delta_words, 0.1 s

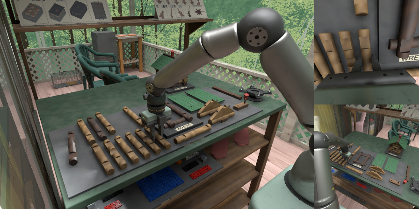R -1 479 675, 1 100 -1, 83 0 55, 26. Camera 504, 0 44 90, 100 0 0

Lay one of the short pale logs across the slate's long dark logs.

R up 17 away 1 close 8
